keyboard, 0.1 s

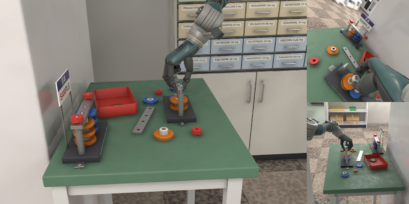R 73 311 918, 1 100 0, -97 1 -25, 14, tips 15 32 124, 24 61 126, 6 60 125, -10 43 56, -22 42 51. Camera 406, -1 37 93, 100 3 0

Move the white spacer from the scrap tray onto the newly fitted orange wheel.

> f8 x14 thumb 1 1 -1 index -1 -2 0
